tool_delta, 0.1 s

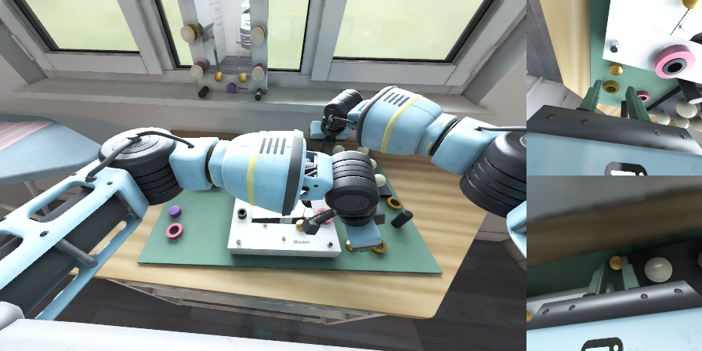R 206 403 516, 1 90 43, 100 0 -3, 24. L 218 387 168, 43 90 0, 1 0 100, 43. Base. Camera 458, 0 74 67, 100 0 0

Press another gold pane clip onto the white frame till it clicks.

R500500500500500500500 L505499512501499502500 B500500500
